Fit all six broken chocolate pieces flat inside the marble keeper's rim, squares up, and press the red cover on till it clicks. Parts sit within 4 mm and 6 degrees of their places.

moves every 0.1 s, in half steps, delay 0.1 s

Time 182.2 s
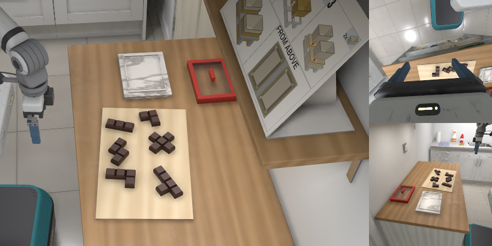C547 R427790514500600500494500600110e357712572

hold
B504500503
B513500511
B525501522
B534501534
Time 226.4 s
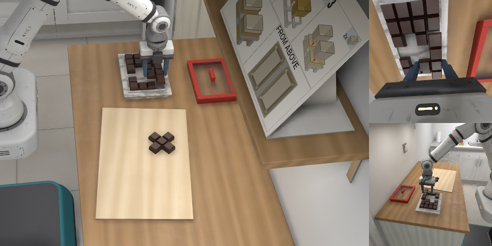C547 R500845631500600500598500518058e431730601

hold
R500500500
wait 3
R497502501
R496508503502500501500
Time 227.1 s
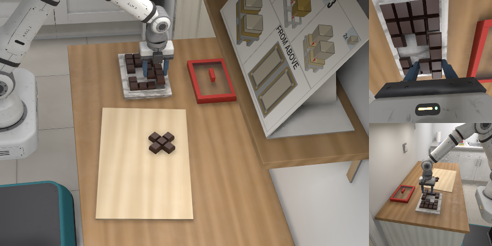C547 R500846631500600500598500518058e432730602

R496514503
R497518501
R500520500
R500518500
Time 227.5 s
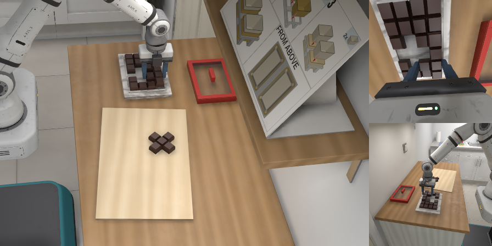C547 R499849631500600501598500518058e433731602

R501514498
R502508497
hold
R501500498
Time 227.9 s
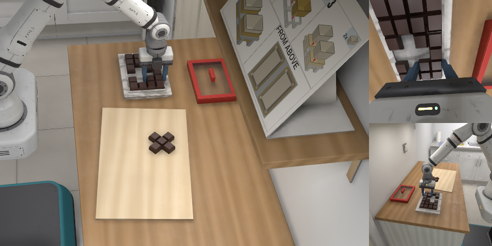C547 R500852631500600501598500518058e435732603

hold
hold
R500500500500500500510
hold
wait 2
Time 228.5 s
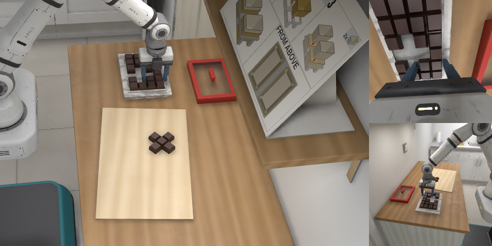C547 R500852631500600501598500518068e435732603

hold
hold
R500484500
R500466496500498500536
R504456472500490500500
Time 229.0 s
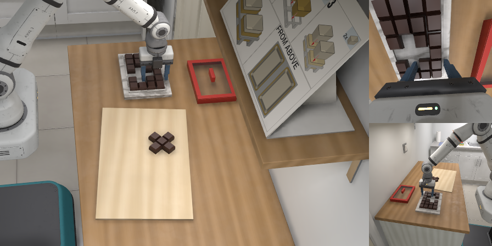C547 R500850631500600501598500518068e434732602

R507454442500480500500
R512464408500474500500
R515478384500470500500
R516490374498466499500
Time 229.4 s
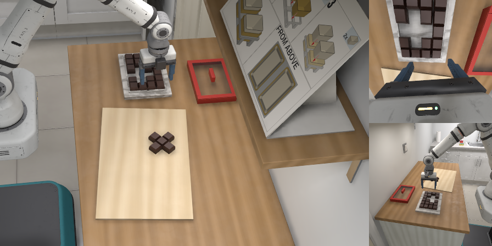C547 R502842616500600501594499533094e430728595

R517496372498466499500
R516500374498466499500
R516502374497466501500
R516506374497468501500
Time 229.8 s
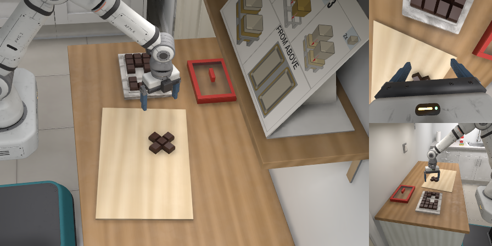C547 R506841585501600500581499559104e431727581

R516512378498468499500
R514516398498472499500
R510520425500480500500
R507524458500488500500
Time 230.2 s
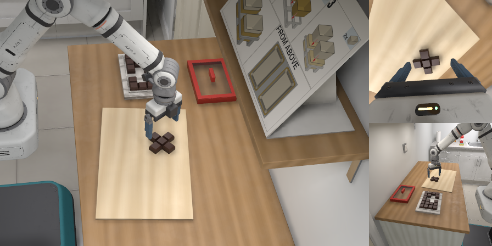C547 R509844563501600501568499574104e435730571

R505522480498492499500
R499514493
R498506499
R500502500
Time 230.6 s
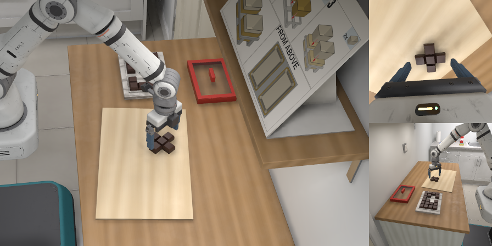C547 R510848560501600500565499576104e437731570

hold
hold
R499500502
hold
R500500500
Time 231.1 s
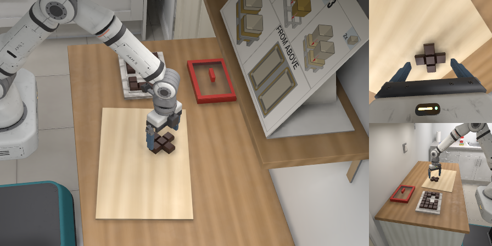C547 R510848560501600500565499576104e437731570

hold
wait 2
R499508502502498501500
R497516501
R498520499
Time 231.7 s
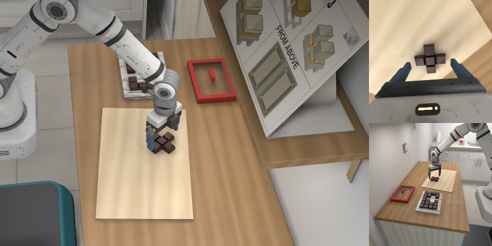C547 R509850560501600501564499577104e438732570

R500518500
R499512502
R499508502
R500504500
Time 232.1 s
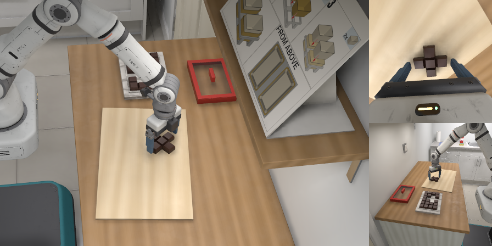C547 R509852560501600501564499577104e439733570

hold
hold
R498498499500500500482
hold
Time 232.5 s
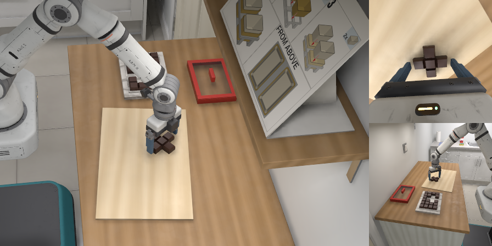C547 R509853560501600501564499577104e439733570

R500500500
hold
hold
hold
R500484500500500500494
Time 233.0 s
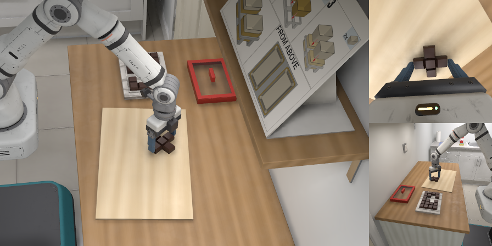C547 R509853560501600501564499577089e439733570

R498466503500502500500
R495448518500508500500
R488440537500514500500
R480448572500522500500
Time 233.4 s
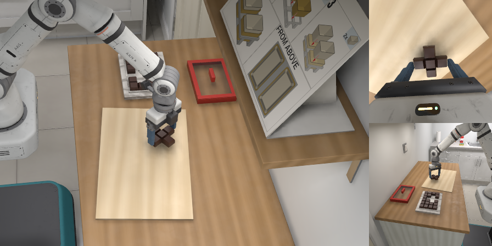C547 R508843564501600500568499573088e433729572

R471464601500526500500
R467480617500528500500
R466492618500530500500
R466498618502530501500
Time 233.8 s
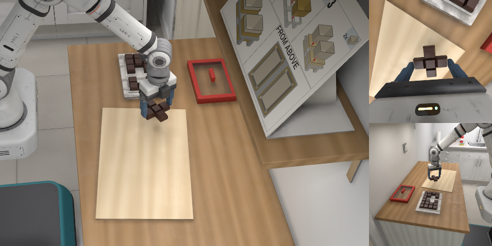C547 R501838588501600500582500557088e426724582

R467498619502528501500
R466500618502528501500
R466502618501530498500
R467504619501530498500
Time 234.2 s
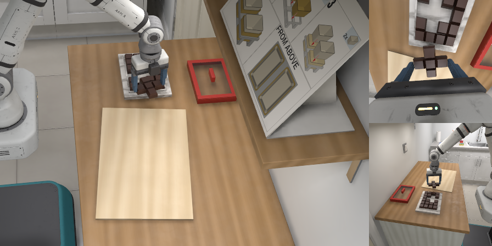C547 R495838610501600500592500540088e423723589

R468506615502528501500
R474512595502522501500
R481518570500518500500
R490522538
